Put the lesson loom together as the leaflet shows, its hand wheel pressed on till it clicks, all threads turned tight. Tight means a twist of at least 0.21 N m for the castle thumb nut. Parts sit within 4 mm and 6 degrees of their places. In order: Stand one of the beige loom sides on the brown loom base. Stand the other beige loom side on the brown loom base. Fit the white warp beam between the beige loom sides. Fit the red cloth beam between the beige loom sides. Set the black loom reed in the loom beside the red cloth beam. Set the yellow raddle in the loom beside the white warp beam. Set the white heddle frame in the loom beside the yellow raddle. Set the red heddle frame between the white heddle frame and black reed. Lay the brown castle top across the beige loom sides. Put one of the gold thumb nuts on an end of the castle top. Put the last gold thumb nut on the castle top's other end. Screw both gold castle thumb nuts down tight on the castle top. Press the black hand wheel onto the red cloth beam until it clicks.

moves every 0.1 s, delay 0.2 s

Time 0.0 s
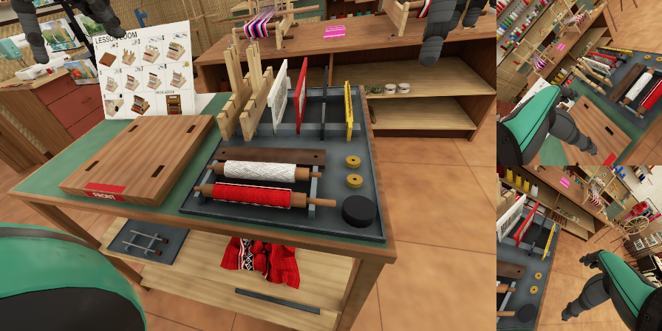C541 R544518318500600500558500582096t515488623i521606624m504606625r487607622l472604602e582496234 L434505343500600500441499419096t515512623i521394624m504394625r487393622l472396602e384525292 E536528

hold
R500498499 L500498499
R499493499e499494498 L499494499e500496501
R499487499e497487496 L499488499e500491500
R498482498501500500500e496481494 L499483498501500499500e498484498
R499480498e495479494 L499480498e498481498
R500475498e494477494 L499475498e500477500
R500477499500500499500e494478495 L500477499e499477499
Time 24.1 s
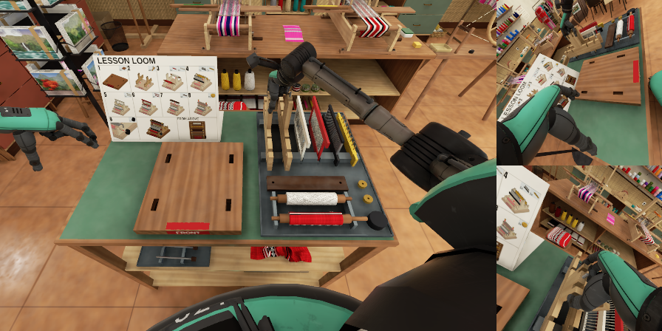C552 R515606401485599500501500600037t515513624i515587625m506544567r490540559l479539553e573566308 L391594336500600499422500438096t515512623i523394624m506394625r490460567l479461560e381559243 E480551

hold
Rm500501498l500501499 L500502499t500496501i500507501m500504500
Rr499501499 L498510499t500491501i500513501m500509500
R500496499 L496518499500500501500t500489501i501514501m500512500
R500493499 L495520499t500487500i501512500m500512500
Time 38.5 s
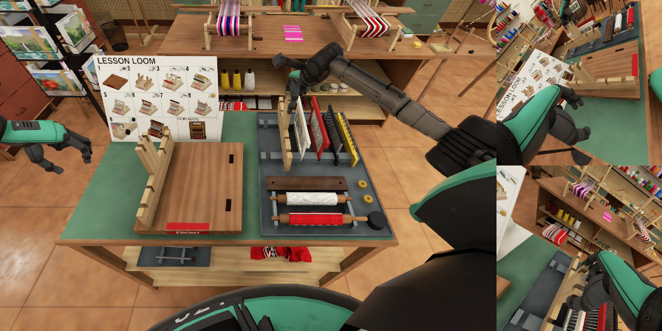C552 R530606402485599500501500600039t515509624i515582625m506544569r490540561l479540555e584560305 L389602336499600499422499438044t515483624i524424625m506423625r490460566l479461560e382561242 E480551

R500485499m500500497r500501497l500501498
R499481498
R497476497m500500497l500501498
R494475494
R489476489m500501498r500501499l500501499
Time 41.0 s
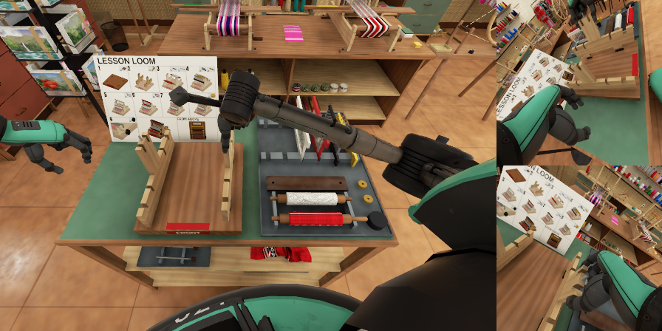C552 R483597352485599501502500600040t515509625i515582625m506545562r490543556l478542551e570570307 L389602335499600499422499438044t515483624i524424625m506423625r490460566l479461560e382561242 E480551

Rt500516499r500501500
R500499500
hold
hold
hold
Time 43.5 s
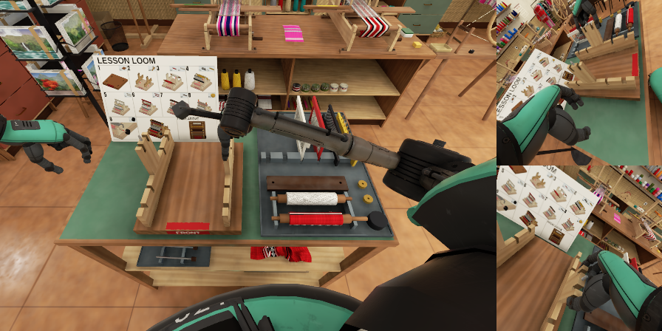C552 R482604353485599499502501600040t514509625i515582625m506545562r490543556l478542551e571571305 L389602335499600499422499438044t515483624i524424625m506423625r490460566l479461560e382561242 E480551

R501501500
hold
hold
R500499500
hold
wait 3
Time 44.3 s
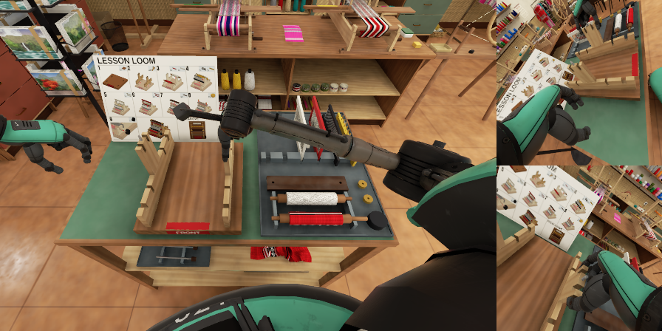C552 R482605352485599499502501600040t514508624i515582625m506545562r490543556l478542551e571572305 L389602335499600499422499438044t515483624i524424625m506423625r490460566l479461560e382561242 E480551

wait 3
Rt501513499i501488499
R500501500t500505500i500495500
Rt500499500i500501500
R500501499t500499500
Rt500499500i500502500
R500501500t500498500i500502500
Rt500495500i500506500m500500501r500499501l500500501
Rt500494500i500508500m500499506r500498504l501498503
Rt500496500i500506500r500499503l501497504
Rt501499500m500500506r500499506l500499504
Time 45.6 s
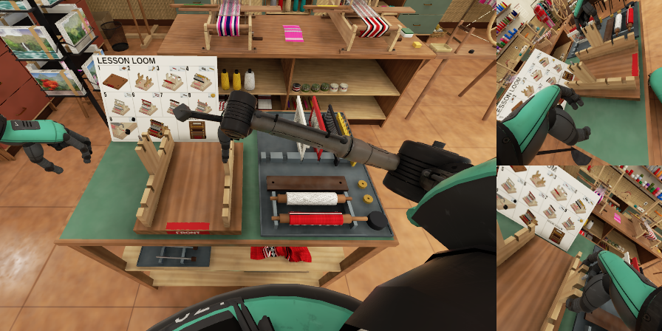C552 R482605352485599499502501600046t514505625i515587625m506545562r490543556l478542551e571572305 L389602335499600499422499438044t515483624i524424625m506423625r490460566l479461560e382561242 E480551

Rm500500506l500499502
Rm500500505r500500502l500500502
Rm500500504r500500502
Rm500500502r500500502l501500502
hold
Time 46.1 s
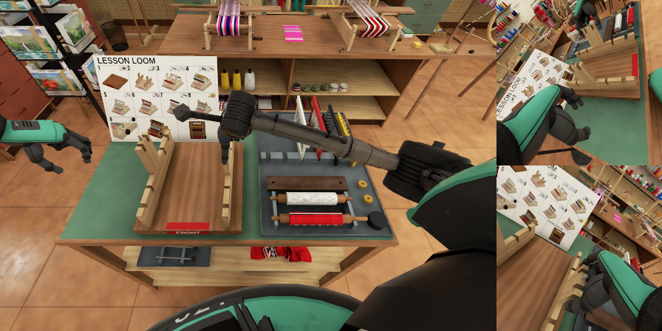C552 R482605352485599500502501600051t515502625i515592625m506544572r490541563l478539556e571572305 L389602335499600499422499438044t515483624i524424625m506423625r490460566l479461560e382561242 E480551

Rr500500502l501500502
hold
Rr500499501
R501500500l500500501
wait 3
R500490500
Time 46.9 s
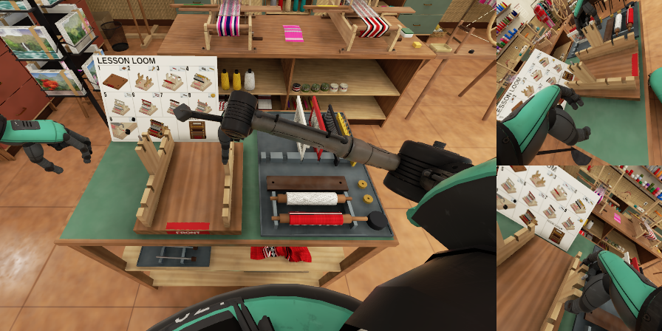C552 R482605353485599500502501600051t515502625i515592625m506544574r490540566l479539560e571572305 L389602335499600499422499438044t515483624i524424625m506423625r490460566l479461560e382561242 E480551

R500480500
R500469500
R500465499
R500469500
R500479500
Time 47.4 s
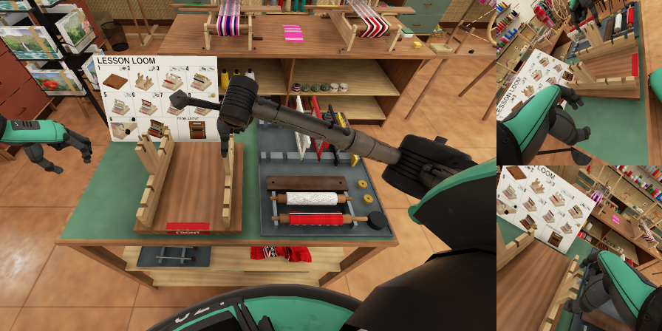C552 R482596353485599500502500600051t515502625i515592625m506544574r490540566l479539560e570570307 L389602335499600499422499438044t515483624i524424625m506423625r490460566l479461560e382561242 E480551

R500490500
hold
hold
hold
Rt500499500i501501500m500500502
Rt500495500i504506500m499502518
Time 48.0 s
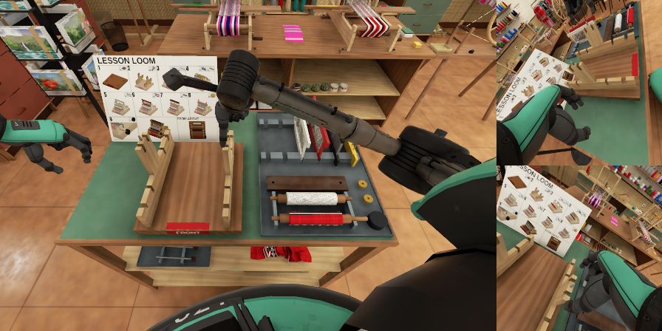C552 R482589353485599500502501600051t515502625i515592625m506544574r490540566l479539560e569568309 L389602335499600499422499438044t515483624i524424625m506423625r490460566l479461560e382561242 E480551

Rt500490500i506510500m498519539
Rt500488499i506511499m500551546
Ri506507499m501554532
Rt500496499m502539512
Rm501520500
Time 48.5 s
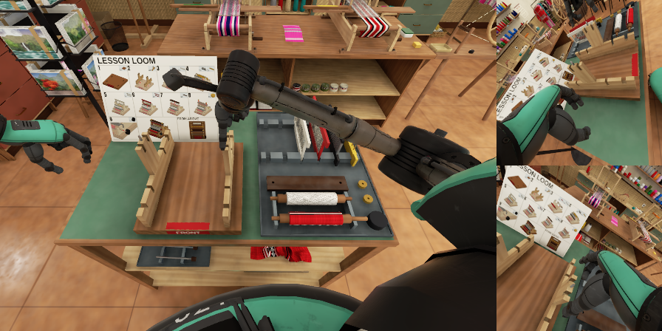C552 R482589353485599500502501600084t515490624i521604625m505575622r490540566l479539560e569568309 L389602335499600499422499438044t515483624i524424625m506423625r490460566l479461560e382561242 E480551

hold
Rt500502501i500498501m500501499
R504500499t500508501i500493501m500492500
R510501497t500512501i500489501m500488500
R520503495500500499500t500513501i500488500m500488500
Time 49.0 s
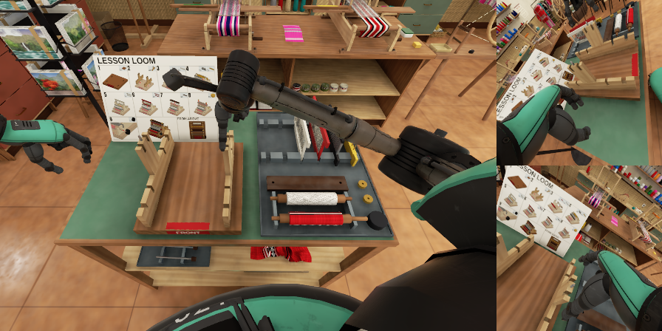C552 R482589353485599500502501600096t515489623i524604625m506604625r490540566l479539560e569568309 L389602335499600499422499438044t515483624i524424625m506423625r490460566l479461560e382561242 E480551

R531504492i500489500m500488500
R541506490500500498500i500489500m500488500e542488485
R548508489t500503498i500495500m500495500
R552509488500501498500t500508499i500496500m500495500
R552510487500500498500t500499500i500499500m500499500
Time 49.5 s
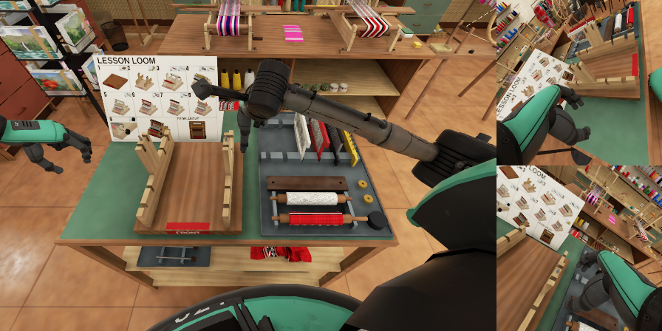C552 R497591349487599500502500600066t515504625i524586626m506584625r490540566l479539560e581566304 L389602335500600499422499438044t515483624i524424625m506423625r490460566l479461560e382561242 E480551

R551513487500500498500t500504500i500495500m500494499r500500499l500500499
R549517487500500497500t500503500i500497500m500499500r500500501l501500500
R546523487t500504500
R542528487500500498500t500501500m500501500r500500501
R538535487499500497500t500506500i500497500m500497500r500500499l500500499
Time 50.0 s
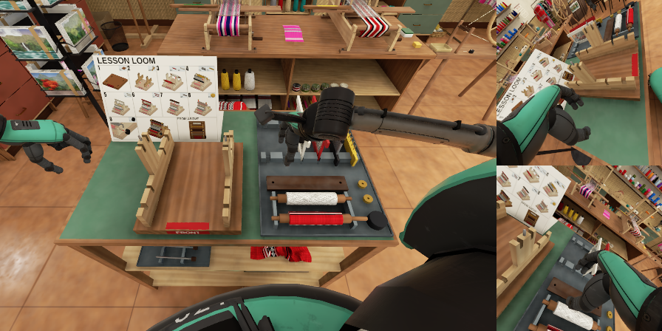C552 R523599342491600501502499600055t515510625i524581626m506580625r490540566l479539559e606548289 L389602335499600499422499438044t515483624i524424625m506423625r490460566l479461560e382561243 E480551

R534540488499500497500t500500499i499500500m501500500r500500499l500499500
R529543490500500498500t500501500i500501500m500501500
R525544491500500498500l500500501
R518541493500500498500
R512535495
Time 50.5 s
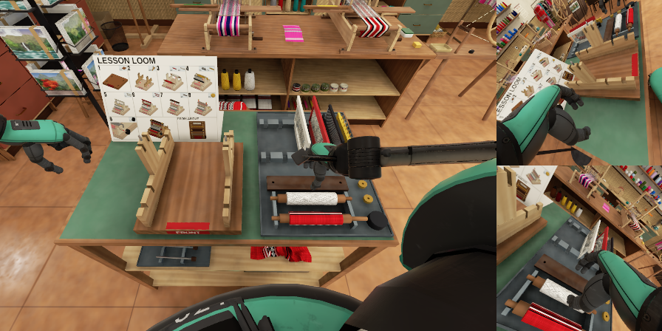C552 R540618336495600500502500600054t515512624i524581626m507581625r490540566l479539560e613531281 L389602335499600499422499438044t515483624i524424625m506423625r490460566l479461560e382561243 E480551

R506525497
R502516498
R500508499
hold
hold
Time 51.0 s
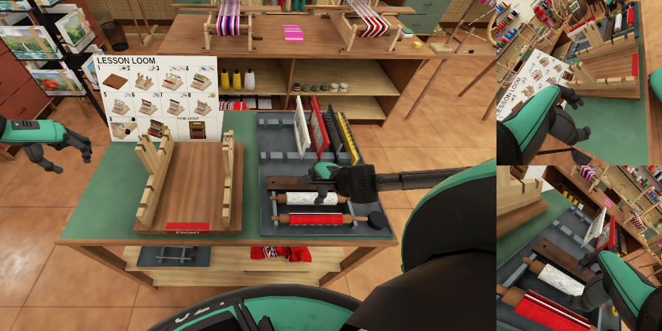C552 R545632334496600500502500600054t515512625i524581626m506581625r490540566l479539560e613537281 L389602335499600499422499438044t515483624i524424625m506423625r490460566l479461560e382561242 E480551

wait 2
R499506502
R499513502500500499500
R500518502
R501518501t500503500i500497500m500497500
R501517500t500505500i500495500m500495500
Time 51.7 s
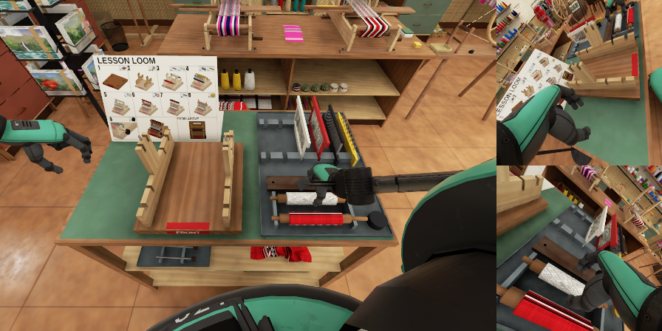C552 R545635334496600500502500600054t515512625i524581626m506581625r490540566l479539560e612541281 L389602335499600499422499438044t515483624i524424625m506423625r490460566l479461560e382561243 E480551

R500513499t500505500i500495500m500495500
R500507500t500505500i500495500m500495500
R500502500t500504500i500495500m500495500
Rt500504500i500494500m500495500
Rt500504500i500494500m500495500
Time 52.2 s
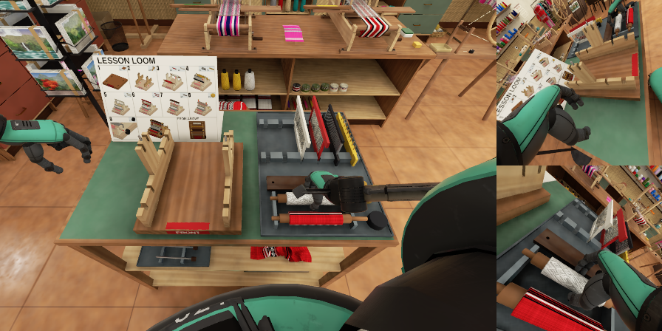C552 R545643335497600500502500600043t515517625i524576626m506576625r490540566l479539560e611547280 L389602335499600499422499438044t515483624i524424625m506423625r490460566l479461560e382561242 E480551

Rt500505500i500494500m500495500
Rt500500499i500497500m500495500
Rt500504499m500499499l500500499
Rt501511498i499496499m500497499r500501498l500500498
R500499500t501517497i499494498m500496498r500500497l501500497
R500494500i499493498m500494498r500500497
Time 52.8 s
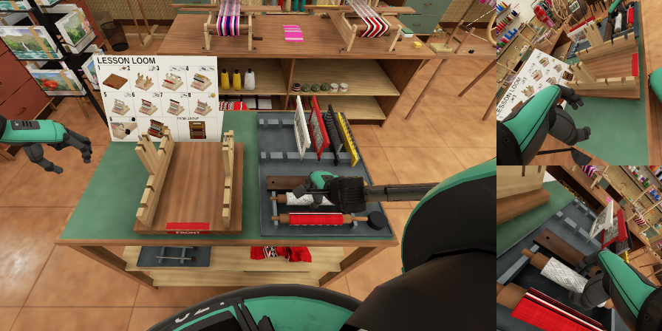C552 R545643335497600500502500600034t515519624i524569626m506569626r490540566l479539560e611547280 L389602335499600499422499438044t515483624i524424625m506423625r490460566l479461560e382561242 E480551

R500487501t501516497i499491498m500493498r500500497l501501497
R499476502t501515497r500500497
R498466503r500500497l500500498
R497458508r500500497l500500498
R494455515
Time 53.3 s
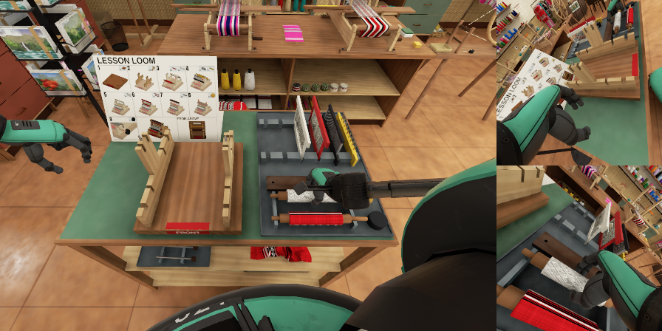C552 R545638335497600500502500600032t515522624i524569626m507570625r490540561l479540556e612543281 L389602335499600499422499438044t515483624i524424625m506423625r490460566l479461560e382561242 E480551

R490459525r500501497l500501498
R487465534
R484473542
R481479546t502515497r500501499l500501498e485534516
R478484547
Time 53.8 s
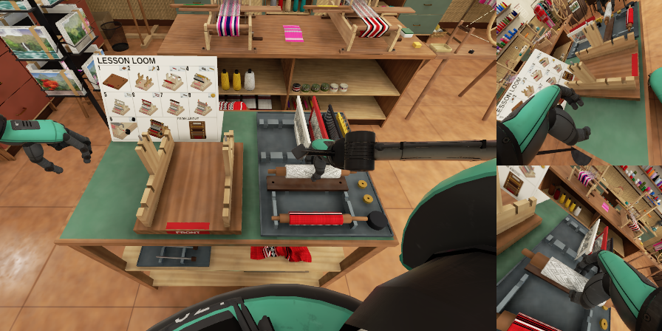C552 R541618345497600500502500600032t515522624i524569626m507569625r490541557l478541553e612536282 L389602336499600499422499438044t515483624i524424625m506423625r490460566l479461560e382561243 E480551

R474487545
R468491541r499501499
R463494538
R458498533
R455501528
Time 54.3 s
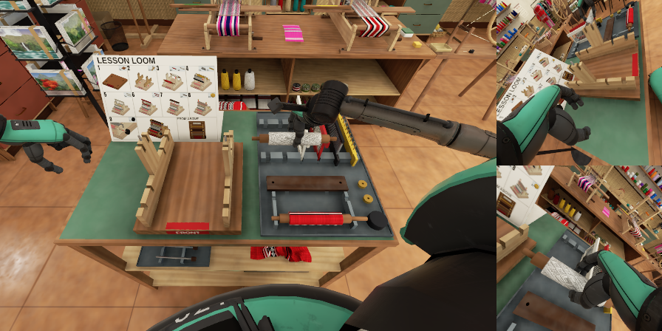C552 R529610368497600499502501600032t515522624i524569626m507569625r490542556l478541551e600555293 L389602335499600499422499438044t515483624i524424625m506423625r490460566l479461560e382561242 E480551

R451503523
R449503518
R448504513e452508518
R447505509e453504516
R447505505
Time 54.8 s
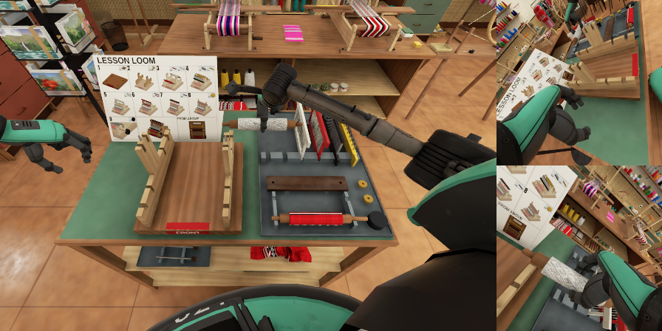C552 R506610382497600499502501600032t515522624i524569626m507569625r490542556l478542551e576567306 L389602335499600499422499438044t515483624i524424625m506423625r490460566l479461560e382561242 E480551

R446506502
R446506501
R446506500
R449507500
R453510499
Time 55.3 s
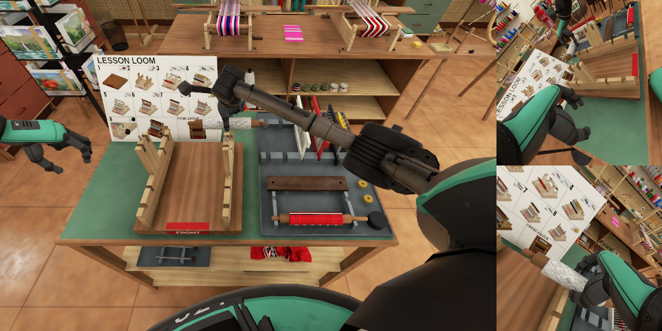C552 R478612385497600499501501600032t515522624i524569626m507569625r490542556l478542551e551569312 L389602335499600499422499438044t515483624i524424625m506423625r490460566l479461560e382561242 E480551

R464513500
R475515500
R488514500
R496510500
R500506500
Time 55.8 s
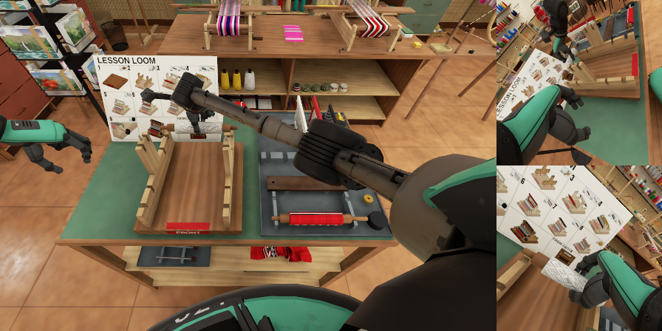C552 R457618386497600499501501600032t515522624i524569626m507569625r490542556l478542551e529566312 L389602335499600499422499438044t515483624i524424625m506423625r490460566l479461560e383561242 E480551

hold
hold
hold
hold
R501501500
R501503499
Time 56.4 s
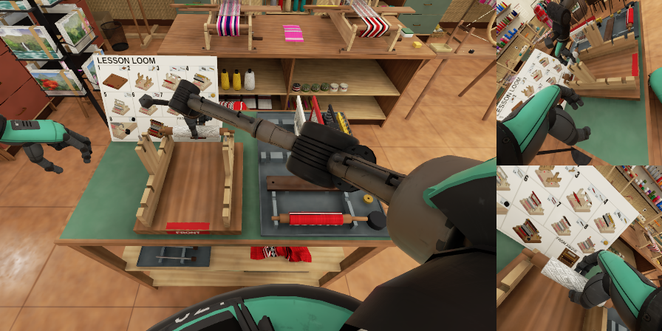C552 R455621386497600500502500600032t515522624i524569626m507569625r490542556l478542551e527567311 L389602335499600499422499438044t515483624i524424625m506423625r490460566l479461560e382561242 E480551

R500505498
R500505498
R500505498
R500505499
R500505500
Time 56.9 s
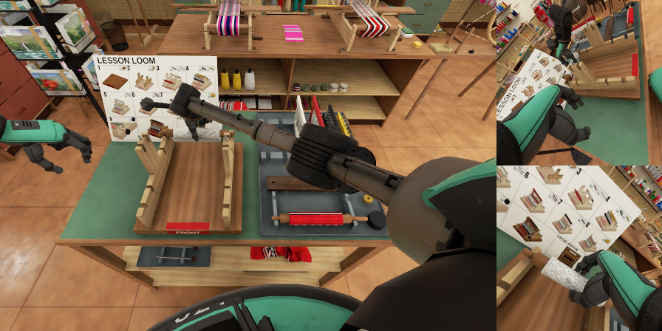C552 R455623385497600500502500600032t515522624i524569626m507569625r490542556l478542551e527567311 L389602335499600499422499438044t515483624i524424625m506423625r490460566l479461560e382561242 E480551

R500505500
R500505500
R500505499
R500504499
R500504500
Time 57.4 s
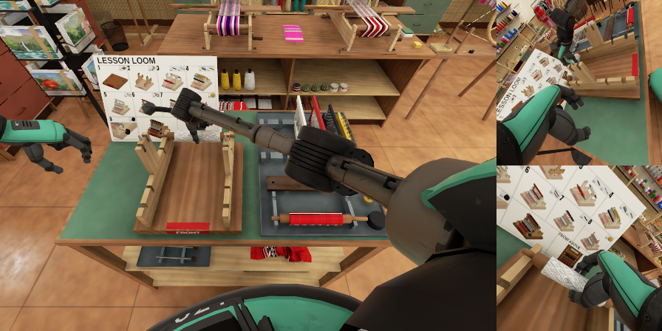C552 R455626385497600500502500600032t515522624i524569626m507569625r490542556l478542551e526568310 L389602335499600499422499438044t515483624i524424625m506423625r490460566l479461560e382561242 E480551

R500505500
R500505500
R500504499
R500504500
R500505500
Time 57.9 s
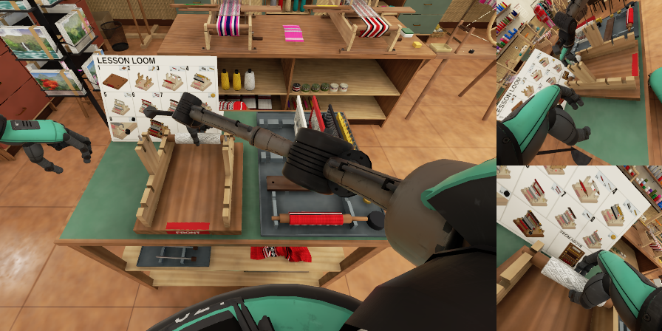C552 R455629385497600500502500600032t515522624i524569626m507569625r490542556l478542551e525568309 L389602335499600499422499438044t515483624i524424625m506423625r490460566l479461560e382561242 E480551

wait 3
Rt501512497i499493498m499494498r500501500
Rt500505499i500498499m500498499
Rt500499500i500501500m500501500r500499500
Rt500499500i500501500r500499500
Rt500498500i500502500m500502500
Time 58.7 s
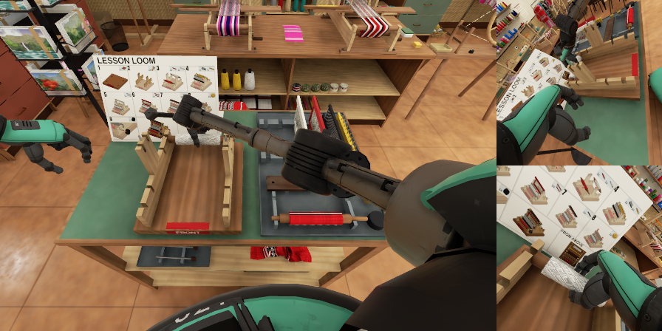C552 R455630385497600500502500600033t515521624i524569625m506570625r490543556l478542551e524568309 L389602335499600499422499438044t515483624i524424625m506423625r490460566l479461560e382561242 E480551

Rt500498500i500502500m500502500
Rt500495500i500506500m500506500r500500501l500500501
Rt500494500i500508500m500508500r500500503l500499503
Rt500496500m500506500r500499503l501497504
Rr500499506l501498505
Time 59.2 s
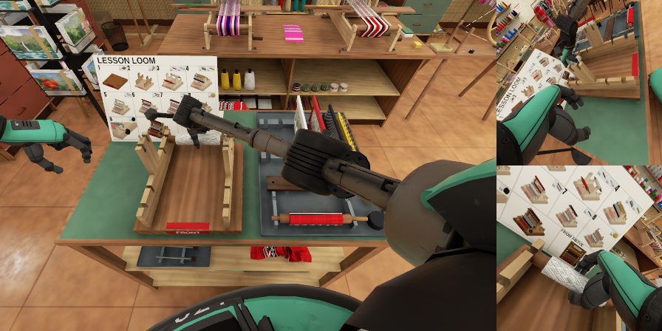C552 R455630385497600500502500600043t515517624i524575626m507575625r490542556l478541551e524568309 L389602335499600499422499438044t515483624i524424625m506423625r490460566l479461560e382561242 E480551

Rl501499503
hold
Rr500500502l500500502
Rr500500502
Rr500500502
Rr500500502l501500502
R500495500
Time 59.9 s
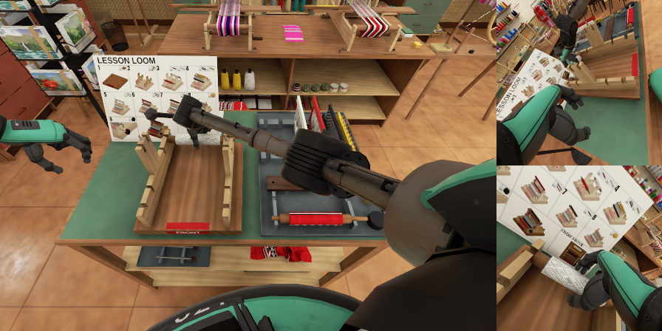C552 R455630385497600500502500600050t515514624i524580625m507579625r490541564l478539558e524568309 L389602335499600499422499438044t515483624i524424625m506423625r490460566l479461560e382561242 E480551

R501488500e506496505
R503476500
R506466500t500498500i500502500m500502500
R515463498
R526465498
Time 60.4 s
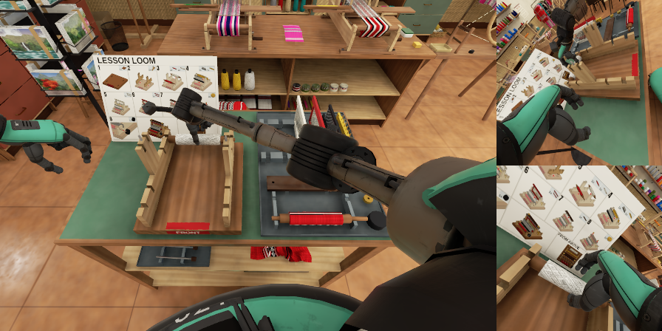C552 R456623385497600500502500600050t515514624i524580625m507579625r490541566l479539560e527567310 L389602335499600499422499438044t515483624i524424625m506423625r490460566l479461560e383561242 E480551

R540474498
R550483497499500499500
R556491497e553502499
R557494497499500499500
R557496495499500499500
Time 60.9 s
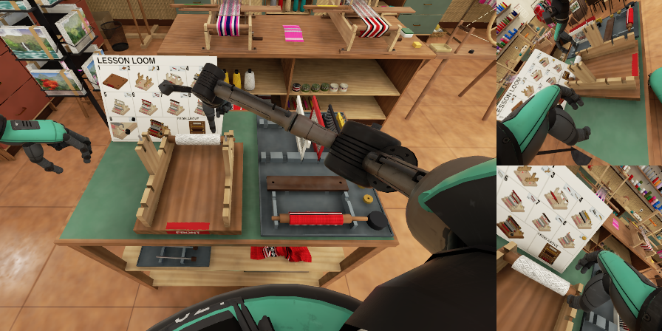C552 R474610384497600501502499600054t515512624i524581625m507581625r490541566l479539560e545568313 L389602335500600499422499438044t515483624i524424625m506423625r490460566l479461560e382561242 E480551

R557497493
R555499488498500499500
R553500482497500499500
R549503475496500499500
R546506468496500500500e548486478
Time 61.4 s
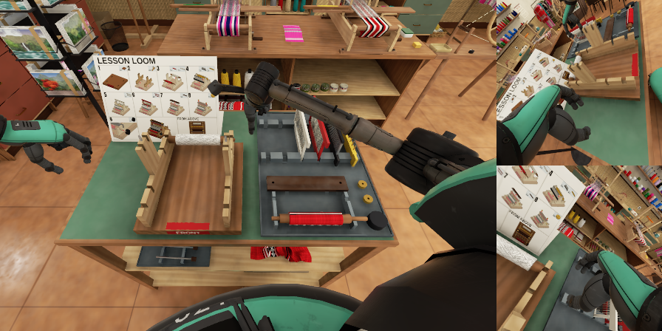C552 R502608379498600499502501600054t515512624i524581625m507581625r490541566l479539560e571568308 L389602335500600499422499438044t515483624i524424625m506423625r490460566l479461560e382561242 E480551

R540509462495500500500e546482477
R535511457494500500500
R530512454493500501500
R527513452493500501500
R526514452493500501500
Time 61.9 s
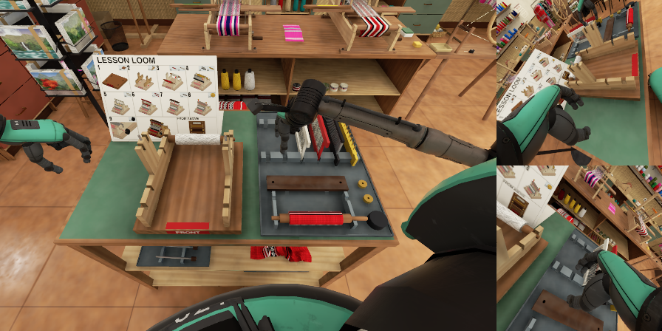C552 R523612360498600492502508600054t515512624i524581625m507581625r490541566l479539560e595560296 L389601335499600499422499438044t515483624i524424625m506423625r490460566l479461560e382561242 E480551

R526514451493501501500
R527514452493501500500
R526514452493500500500
R524518455494500501500
R522522460494500501500
